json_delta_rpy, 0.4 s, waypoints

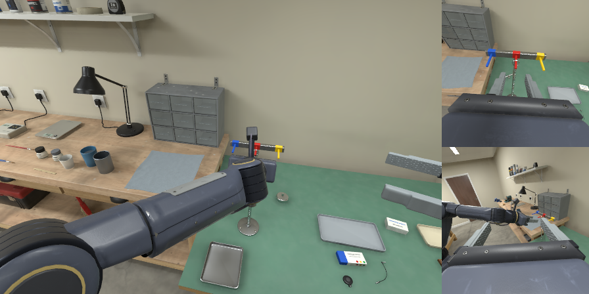R 162 -411 567, 89 45 -7, 44 -89 -11, 110. L 456 -363 411, 68 -58 -46, -65 -76 -1, 42. Camera 49 -44 802, 74 -39 -56, -47 -89 0

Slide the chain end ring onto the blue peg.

{"right": {"position": {"x": 0.1, "y": 0.0, "z": 0.0}, "rotation": {"roll": -0.1, "pitch": 0.0, "yaw": 0.0}}, "left": {"position": {"x": 28.2, "y": -23.8, "z": -8.0}, "rotation": {"roll": 0.0, "pitch": 0.0, "yaw": 0.5}}}
